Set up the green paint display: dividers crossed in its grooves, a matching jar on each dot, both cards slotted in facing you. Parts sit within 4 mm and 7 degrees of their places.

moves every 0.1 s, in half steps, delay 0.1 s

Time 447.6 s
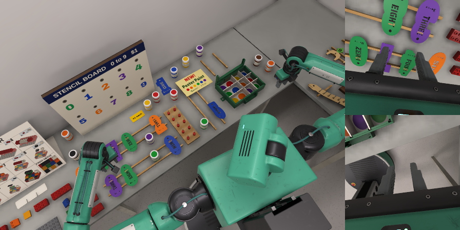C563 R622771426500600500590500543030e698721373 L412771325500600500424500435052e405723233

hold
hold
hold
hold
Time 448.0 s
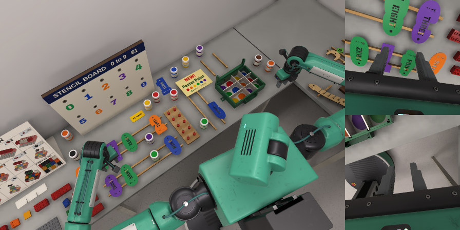C563 R622771425500600500590500543030e698721373 L411771325500600500424500435052e405723233

hold
L482498494500492500500
L458500489500482500500
L435500483500472500500
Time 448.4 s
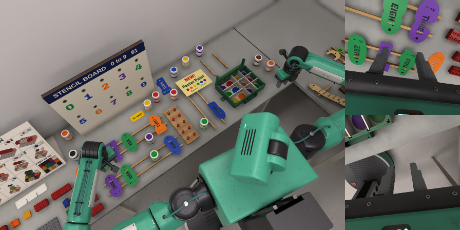C563 R622771426500600500590500543030e698721373 L408771324500600500428500431052e406723232

L420500480500466500500
L414500478500462500500
L414502478502462501504
L416500479502462501500
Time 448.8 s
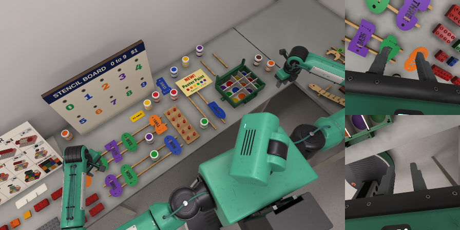C563 R622771425500600500590500543030e698721373 L392772321501600500446500416052e407723230

L414500478499462502500
L416500479499462502500
L414500480500462500500
L414500480502462501500
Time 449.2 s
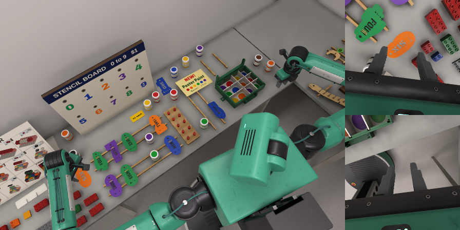C563 R622771425500600500590500543030e698721373 L371772316501600500475500403056e406722230

L414500478500462503500
L414500478499462502500
L416500479500464500500
L417500480502464501500
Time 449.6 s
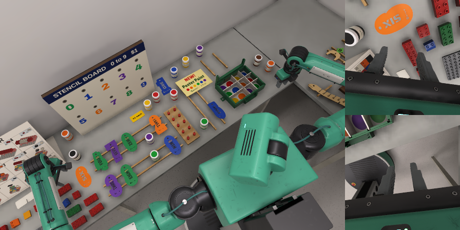C563 R622771425500600500590500543030e698721373 L353773312501600500502500400056e404722235

L416500479500462503500
L416500479499462502500
L414500480499462502500
L414500480499462502500
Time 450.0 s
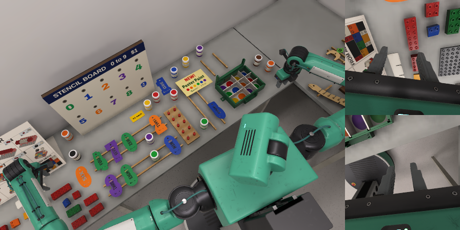C563 R622771425500600500590500543030e698721373 L337773308501600500526500403056e402721240

Re498500503 L414502480499462502500e481490561
L417516480500464500500e483490570
L423534482500466503500e482496574
L447564487499476502500
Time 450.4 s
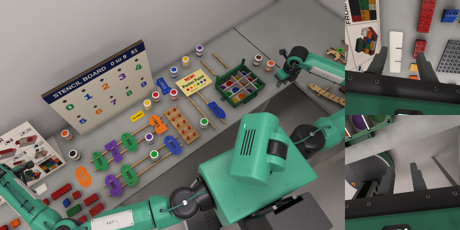C563 R622771425500600500590500543030e698721373 L317777304501600500554499416056e397720257

L472582494500488503500
L492572497
L501546498
L503520500
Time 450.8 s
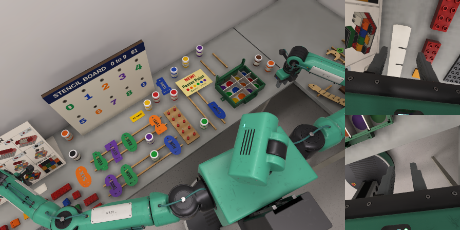C563 R622771425500600500590500543030e698721373 L313792303500600500559500419056e396724262

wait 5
L503496500
hold
hold
hold
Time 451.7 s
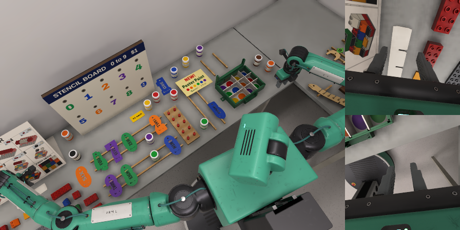C563 R622771425500600500590500543030e698721373 L313793303500600500558500419056e396724262

L499524504
L497550510
L498554509
L500540503
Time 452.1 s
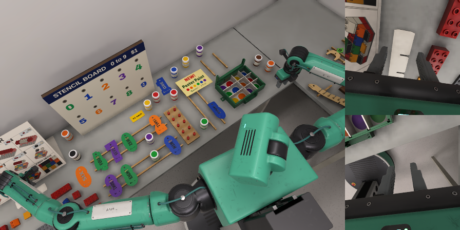C563 R622771426500600500590500543030e698721373 L312801305500600500558500419056e395727266

L502522497500500500500
L503508500500500500476
hold
L503496500
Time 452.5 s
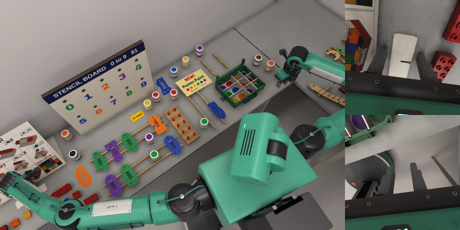C563 R622771425500600500590500543030e698721373 L312804305500600500558500419056e395728268

hold
L501492498
L501470498
L503442500
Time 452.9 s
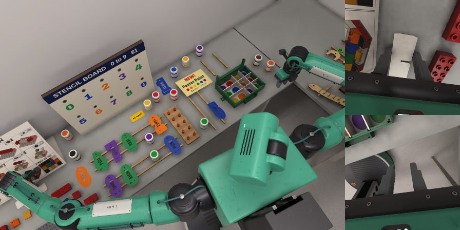C563 R622771425500600500590500543030e698721373 L312802305500600500558500419039e395727267

L507412500500502500500
Re498500503 L516396502500506500500e503462470
L544404511500514500500
L576430519500524500490
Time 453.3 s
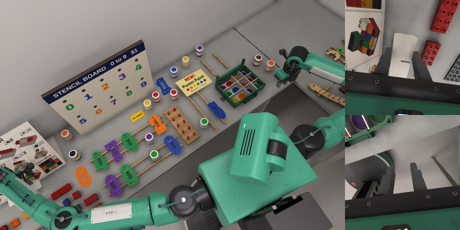C563 R622771425500600500590500543030e698721373 L316783306500600500554500416039e396721259

L596456525500530500500
L608472529500534500500
L611480532501536498500
L614482531500538497500
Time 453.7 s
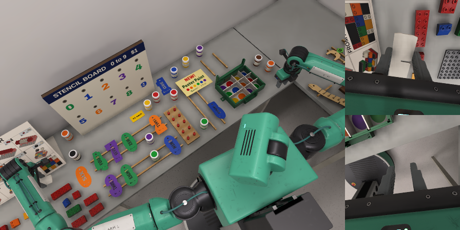C563 R622771425500600500590500543030e698721373 L338776312499600500533500406039e401721243

L613482530500538497500
L613482530501536498500
L610482530501536498500
L605484530501534498500
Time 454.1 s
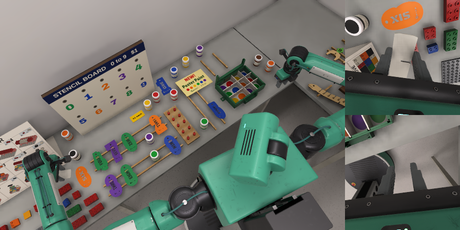C563 R622771425500600500590500543030e698721373 L361772318499600500507500400039e404722236

L580488523500526497500
L554492515498518499500
L527498508
hold
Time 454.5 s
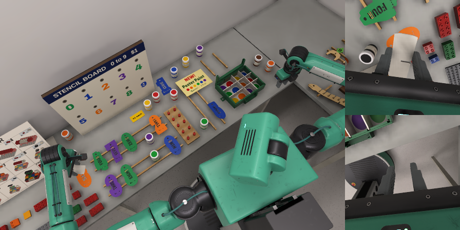C563 R622771426500600500590500543030e698721373 L373771322499600499493499400039e404722235

hold
L501498498
B500499500
B501491500
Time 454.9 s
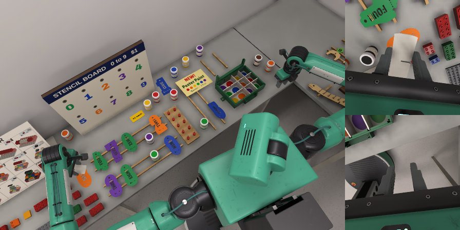C563 R622771425500600500590500543030e699721373 L373771322500600500493500400039e404722235

B503477500
B505461501
B506450501
B506447501
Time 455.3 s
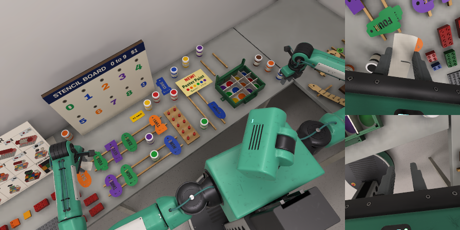C563 R634771433500600500590500543030e711721381 L385771329500600500493500400039e416722242

B506451500
B505461500
L495504494501500498500 B503476500
hold
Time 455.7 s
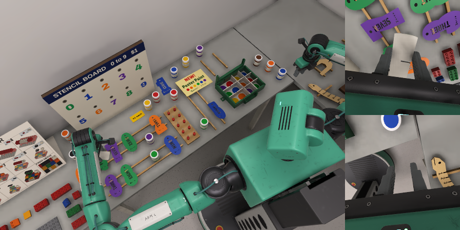C563 R649772443500600500590500543030e725721390 L401770339499600499493499400039e431722250

hold
hold
hold
hold
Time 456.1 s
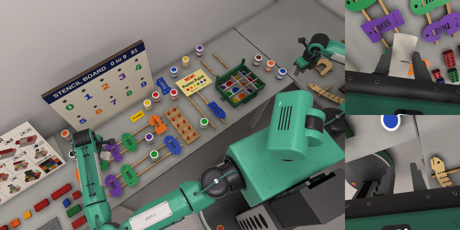C563 R648771442500600500590500543030e725721390 L399771338500600500493500400039e431722250

hold
hold
hold
R475494494499500504500 L523498512505506496500
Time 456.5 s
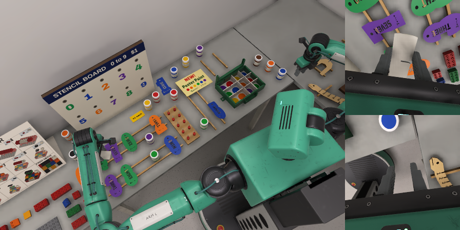C563 R648771442500600500590500543030e725721390 L400771338500600500493500400039e431722250

R446490489497502508500 L551494529509512494500
R418486486494502511500 L579492545513518490500
R399484481495502514500 L595492554517522488500
R391482478495504516500 L601492559518524486500
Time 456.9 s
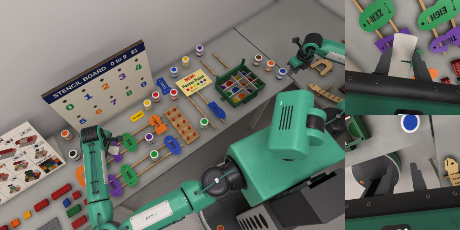C563 R632768439493600497590508542030e719722400 L415770347507599508481509402039e431722251

R390480477492504517500 L604490558519524484500
R388480478492502517500e446500572 L605490557519524484500
R390480480494502515500e443496569 L605490557519524484500
R390480480495504516500 L605490557519526484500
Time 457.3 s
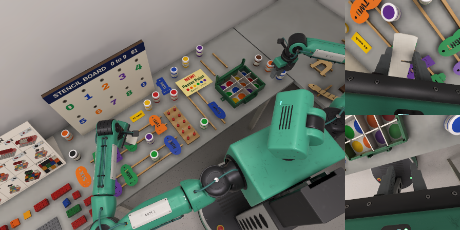C563 R609765435482598492590520539030e708722415 L436768359520596519466525409039e429721256

R387480477494504518500 L607488558519526484500
R388480478494502518500 L607488558519524484500
R390480480492502517500 L605490557519524484500
R390480480492504517500e421500555 L607488558521524486500e485494556
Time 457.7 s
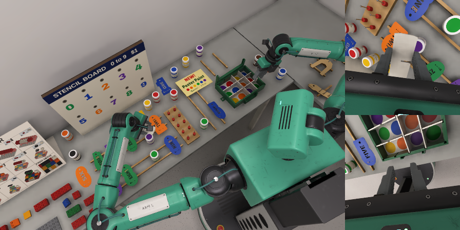C563 R585761431470595488588532536030e692723428 L458766371534590526454540421039e426721265

R388478478494504518500e420496550 L607488558521524486500e487492563
R388478478495502516500 L607488558521526486500
R390480480495502516500 L606488555519526484500
R390478480494504518500 L605488557519524484500
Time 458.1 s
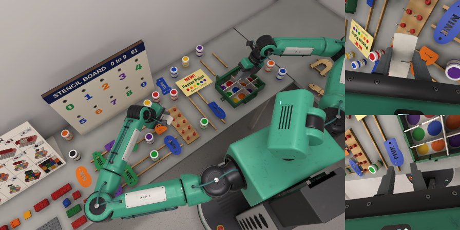C563 R561756427460590485584543533030e674723438 L481764383548582531446556437039e423720279

R393480479494504518500 L605486557519524484500e494500588
R394480480495504516500 L606488555520524487500
R400480482495502514500e416500522 L606486555520524487500
R424484485496502512500e439502514 L606488555519524484500
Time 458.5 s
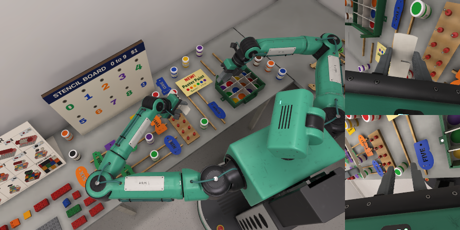C563 R538752422450584481579554529030e656724443 L502762395562572532443569455039e422721298

R452488491498502509500e462502507 L605488554519524484500e510522600
R481494496 L603486553519524484500e517524600
R497496498500500503500 L598486549520522487500e522522597
L577492538514516491500e519522574
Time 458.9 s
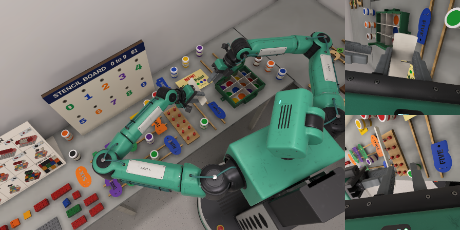C563 R531751421446582481578557527030e651723444 L524760406574561528445579475039e425725318

L549492525509510494500e514516548
L524494511505506496500e509510527
Le504506511
R501498498
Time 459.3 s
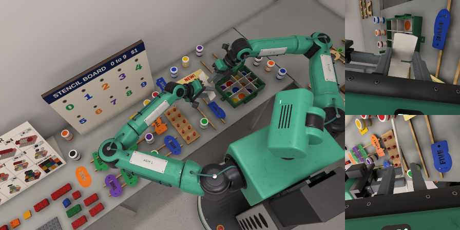C563 R531751421446582481577557527030e651724444 L530759410577557527446582481039e427727325

hold
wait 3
R503498500 L501500498
hold
hold
